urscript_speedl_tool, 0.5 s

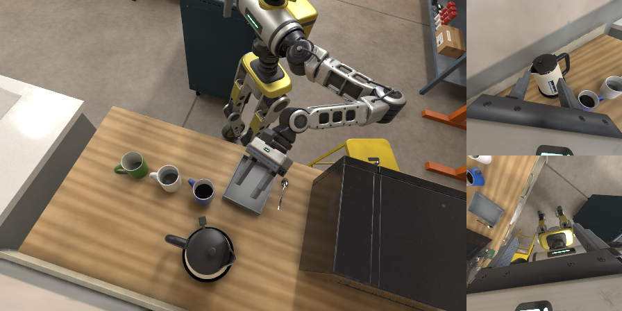R -5 424 688, 0 100 0, -47 0 88, 110. L 89 576 177, -53 45 -72, -57 44 69, 53. Camera 912, 8 90 42, 100 -9 0

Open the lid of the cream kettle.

speedl(in_tool([0.000, 0.000, 0.000, 0.00, 0.00, 0.00]), a=5) # right
rq_move(0) # right
speedl(in_tool([-0.033, -0.031, 0.173, 0.00, -0.01, -0.93]), a=5) # left
rq_move(132) # left
